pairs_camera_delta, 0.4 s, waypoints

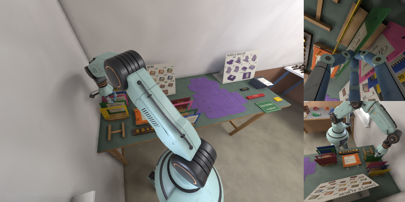R -291 4 745, 12 70 71, -17 -69 70, 0, tips 0 -9 146, 5 4 146, -6 4 145. Base. Head -43 50. Camera 731, 0 -65 -76

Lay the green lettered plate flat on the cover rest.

position x=+7 y=-90 z=-123 rotation rx=+2.6 ry=-10.4 rz=-8.7 thumb thumb_x=+0 thumb_y=+13 thumb_z=-7 index index_x=-13 index_y=-9 index_z=-9 middle middle_x=+13 middle_y=-8 middle_z=-9 | base forward=+0 left=+0 turn_left=+0.0 | head pan=+0.1 tilt=+0.0
